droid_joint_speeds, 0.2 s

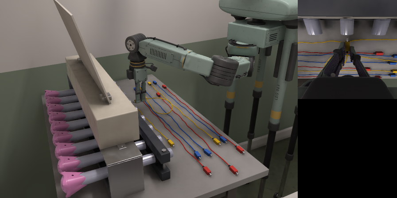R joints -33 104 79 102 -106 -98 -60, 683 -165 65, 0 0 -100, -19 -98 0, 12. Torso joints 593. Base. Camera 1235 771 600, -48 -75 -45, -83 56 -4

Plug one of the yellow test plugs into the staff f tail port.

[0.03, 0.00, 0.02, -0.08, 0.02, 0.00, -0.02, 1.00, 0.000, 0.000, 0.000, 0.00]
